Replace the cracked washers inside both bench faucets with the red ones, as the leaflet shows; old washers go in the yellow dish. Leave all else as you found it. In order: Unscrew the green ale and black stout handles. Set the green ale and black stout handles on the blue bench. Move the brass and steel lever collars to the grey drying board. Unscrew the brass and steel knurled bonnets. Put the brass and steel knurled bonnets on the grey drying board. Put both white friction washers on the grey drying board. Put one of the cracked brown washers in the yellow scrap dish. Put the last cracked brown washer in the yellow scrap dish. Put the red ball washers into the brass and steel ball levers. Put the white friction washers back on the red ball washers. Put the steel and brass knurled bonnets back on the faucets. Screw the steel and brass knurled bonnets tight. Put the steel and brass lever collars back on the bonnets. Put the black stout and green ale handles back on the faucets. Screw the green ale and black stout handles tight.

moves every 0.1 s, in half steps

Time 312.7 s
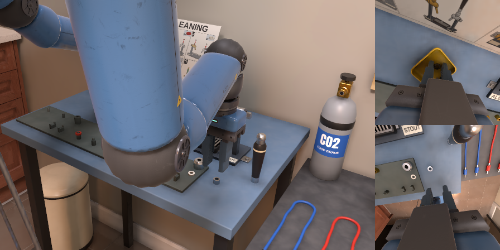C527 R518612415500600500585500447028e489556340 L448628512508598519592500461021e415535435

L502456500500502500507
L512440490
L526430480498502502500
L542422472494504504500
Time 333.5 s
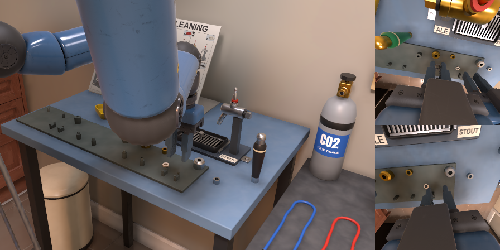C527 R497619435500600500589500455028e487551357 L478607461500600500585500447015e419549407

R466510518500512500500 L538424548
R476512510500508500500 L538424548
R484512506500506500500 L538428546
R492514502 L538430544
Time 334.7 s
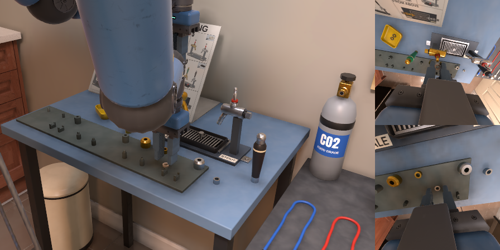C527 R491624439500600500585500447028e485550361 L495577481500600500585500447015e438530426

L500500500
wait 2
L500500500
hold
R500500500
hold
R500500500
R500510500
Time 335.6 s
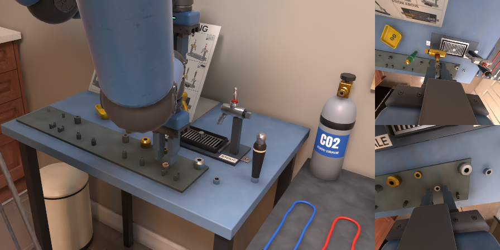C527 R491625439500600500585500447028e485550361 L495578481500600500585500447015e438530426

R498518500
R498516500
R500512500
hold
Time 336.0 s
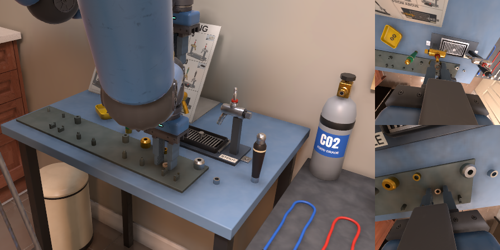C527 R491628439500600500585500447028e485549362 L495578481500600500585500447015e438530426

hold
R500500500500500500472
hold
hold
hold
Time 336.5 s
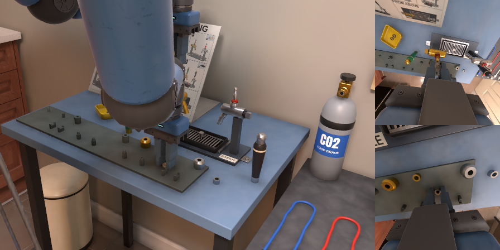C527 R491628439500600500585500447015e485549362 L495578481500600500585500447015e438530426

hold
hold
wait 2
R500476500
R504452502
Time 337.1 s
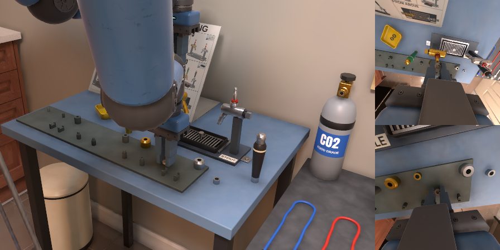C527 R491625439500600500585500447015e485549361 L495578481500600500585500447015e438530426

R518432508
R534418516
R550416526
R558422530500500500500
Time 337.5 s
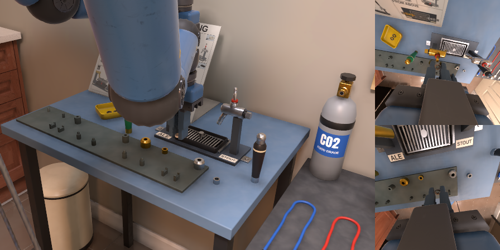C527 R499607443500600500585500447015e487548363 L495578481500600500585500447015e438530426

R562426532
R566430532
R568430534
R568432534
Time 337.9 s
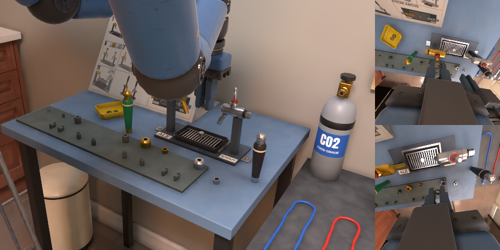C527 R514592450500600500585500447015e494543372 L495578481500600500585500447015e438530426

R568434534
R566438532
R554452526
R540466520
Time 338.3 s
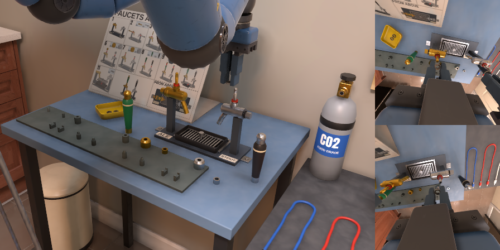C527 R527580457500600500585500447015e502534381 L495578481500600500585500447015e438530426

R524480512
R516488508
R510494504
R504500502
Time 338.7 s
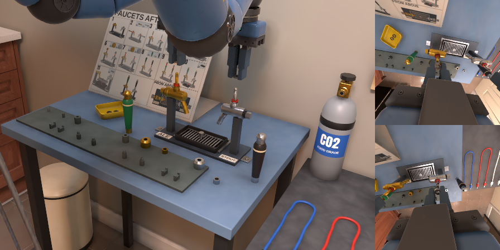C527 R531577459500600500585500447015e504531384 L495578481500600500585500447015e438530426

hold
R500500500
hold
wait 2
R500516498 L500516500
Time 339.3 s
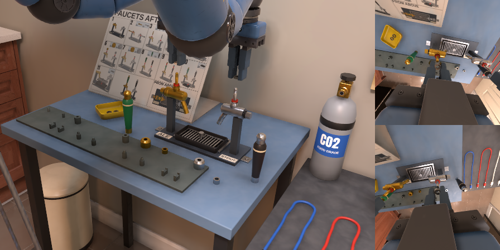C527 R531578459500600500585500447015e504531384 L495578481500600500585500447015e438530426

R500530498 L500530500
R500530500 L498532500
R498526500 L500526500
R498530500 L500530498
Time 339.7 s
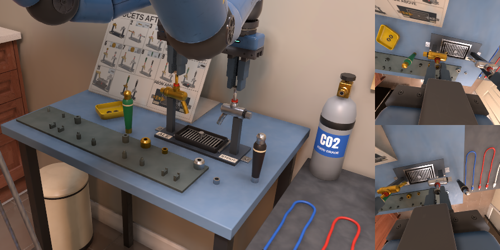C527 R531585458500600500585500447015e504531383 L495585481500600500585500447015e438531426

R500534500 L500534498
R500530500 L498532498
R500524498 L500522500
R500514498 L500512500
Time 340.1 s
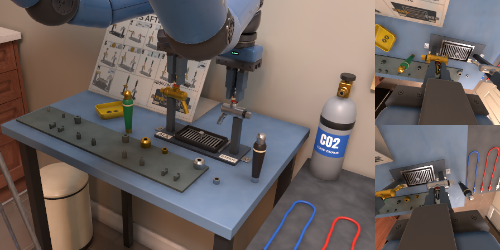C527 R531591458500600500585500447015e504532383 L495591481500600500585500447015e437531425

hold
hold
hold
hold
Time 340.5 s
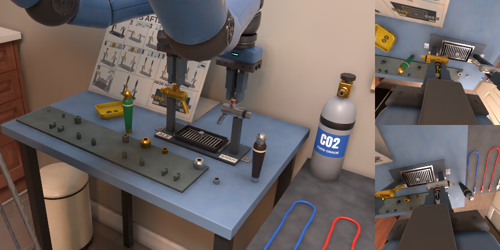C527 R531592458500600500585500447015e504532383 L495591481500600500585500447015e437531425

R498498500500500500513 L500500500500500500513
hold
R500500500
hold
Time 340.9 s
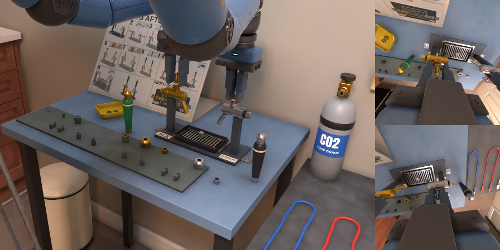C527 R531592458500600500585500447022e504532383 L495592481500600500585500447028e437531425

L500498500
hold
hold
hold
R500478500 L500480500
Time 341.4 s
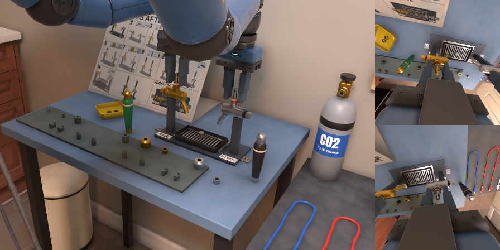C527 R531591458500600500585500447028e504532383 L495591481500600500585500447028e437531425

R500460500500500500512 L500462500500500500512
R498460498 L498460498
R494472494 L494470494
R484500484 L486500484
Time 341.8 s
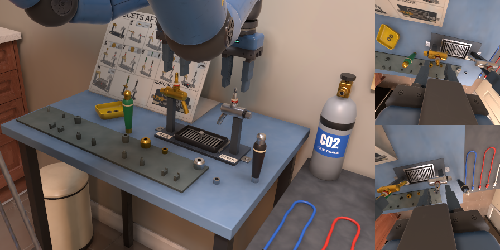C527 R530584458500600500585500447040e504532383 L494584481500600500585500447040e437532425

R474532472 L476532472
R464558462 L466558462
R458572458 L460572458
R456578456 L460578456
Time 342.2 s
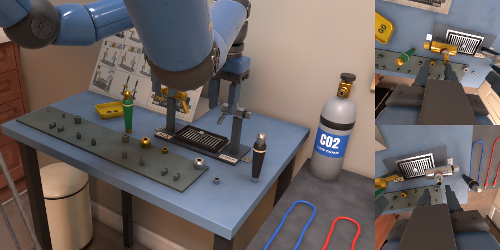C527 R522598449500600500585500447040e499540374 L486598472500600500585500447040e430540418

R456576456 L460578456
R460576458 L462576458
R462574462 L466572462
R472558470 L474558470
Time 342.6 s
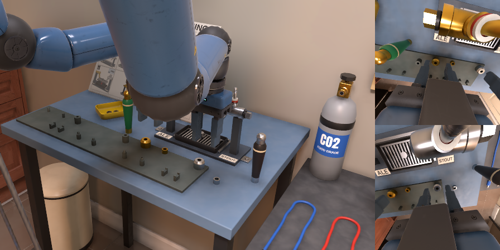C527 R513614441500600500585500447040e493547365 L478614463500600500585500447040e421548409

R482540480 L482542480
R488528488 L490526488
R492518494 L494516494
R498510498 L498510498
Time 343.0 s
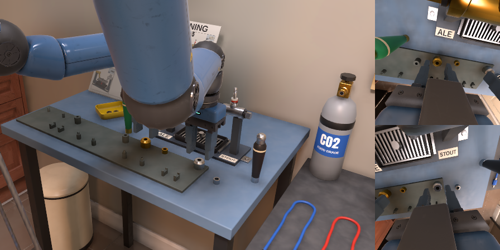C527 R511619438500600500585500447040e492549362 L476619461500600500585500447040e419549407

R500506498 L498506498
hold
L500500500
hold
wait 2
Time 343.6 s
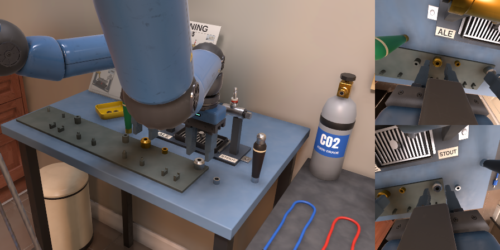C527 R511620438500600500585500447040e492549362 L476620461500600500585500447040e419550407

R498510500 L500510500
R498520500 L500520498
R500522502 L500522498
R500520500 L500520500
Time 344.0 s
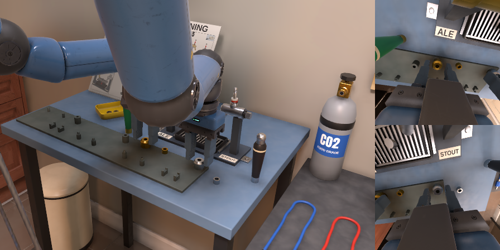C527 R511624438500600500585500447040e492548362 L476624461500600500585500447040e419549407

R500518500 L500518500
R500516500 L500516500
R500510500 L500510500
hold
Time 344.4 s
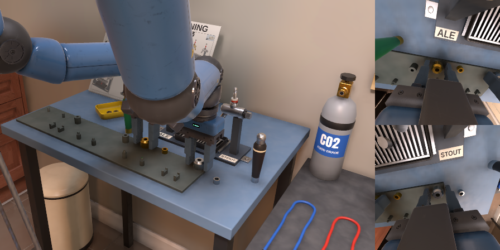C527 R511627438500600500585500447040e492548363 L476627461500600500585500447040e420549408

hold
R500500500500500500460 L498500498500500500460
hold
hold
hold
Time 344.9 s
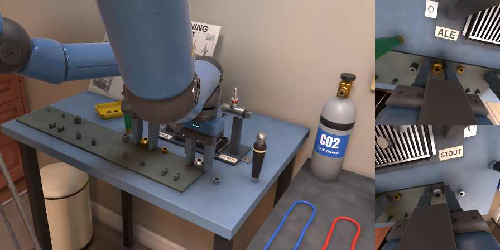C527 R511627438500600500585500447032e492548364 L476627461500600500585500447036e420549408

hold
hold
hold
hold
R500478498500492500500 L500480500500496500500
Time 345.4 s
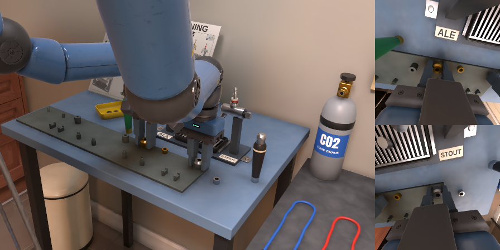C527 R511627438500600500585500448026e492548364 L476627461500600500585500448026e420549408

R500456500500480500500 L500460500500488500500
R500440500500456500500 L502442500500466500500
R500432502500432500500 L502430502500442500500
R504428504500420500500 L504424504500432502500
